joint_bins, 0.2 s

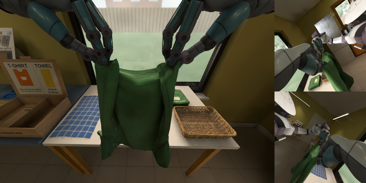R joints 115 65 -45 130 130 -57 -12, 446 -85 525, 6 47 -88, 9 88 47, 0, tips 21 46 155, 29 63 155, 6 62 154. L joints 118 66 -50 128 134 -57 -16, 453 89 525, 4 -47 -88, -8 88 -47, 0, tips 16 -51 153, 31 -65 155, 5 -66 155. Torso joints 413. Base. Head 0 35. Camera 231 0 583, 82 0 -57, 0 -100 0

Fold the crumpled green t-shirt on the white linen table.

128 128 129 128 128 128 129 0 128 128 128 128 128 128 128 128 128 128 129 129 129 128 128 129 0 128 128 128 128 128 128 128 128 128 128 128 128 128 128 128
